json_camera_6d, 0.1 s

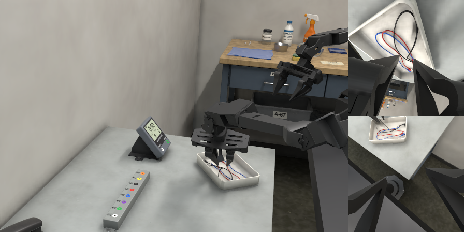R 353 -64 1357, -51 86 -1, -57 -33 75, 66. L 137 128 1185, 16 67 73, -94 -11 31, 24. Camera 1440, 4 -93 -36
{"right": {"position": [0.353, -0.064, 1.357], "rotation": [-0.645, -0.385, -0.660, -0.571, -0.332, 0.751], "gripper": 0.066}, "left": {"position": [0.137, 0.128, 1.185], "rotation": [-0.291, 0.735, -0.613, -0.943, -0.110, 0.315], "gripper": 0.024}}

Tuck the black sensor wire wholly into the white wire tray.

{"right": {"position": [0.353, -0.064, 1.357], "rotation": [-0.644, -0.384, -0.661, -0.571, -0.333, 0.750], "gripper": 0.066}, "left": {"position": [0.136, 0.135, 1.188], "rotation": [-0.291, 0.735, -0.613, -0.943, -0.110, 0.315], "gripper": 0.024}}
